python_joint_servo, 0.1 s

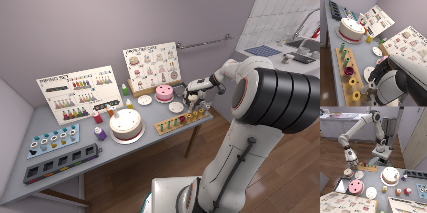R joints 24 14 102 18 80 -126, 571 -80 912, 0 0 -100, 47 88 0, 19, tips 21 45 177, 34 85 178, 8 86 178, -14 59 81, -31 59 73. Torso joints 392. Base. Camera 22 152 1460, 70 -3 -72, -5 -100 0
arm.servo_j([0.419, 0.240, 1.778, 0.315, 1.389, -2.197])
arm.gripper.move(0.019)
arm.move_thumb(0.021, 0.045, 0.177)
arm.move_index(0.034, 0.085, 0.178)
arm.move_middle(0.008, 0.086, 0.178)
arm.move_ring(-0.014, 0.059, 0.081)
arm.move_little(-0.031, 0.059, 0.073)
torso.move(0.392)
base.move(0.000, 0.000, 0.000)

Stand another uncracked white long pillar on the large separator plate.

arm.servo_j([0.344, 0.173, 1.808, 0.313, 1.384, -2.125])
arm.gripper.move(0.004)
arm.move_thumb(0.022, 0.056, 0.174)
arm.move_index(0.033, 0.081, 0.176)
arm.move_middle(0.008, 0.080, 0.176)
arm.move_ring(-0.015, 0.061, 0.079)
arm.move_little(-0.031, 0.060, 0.072)
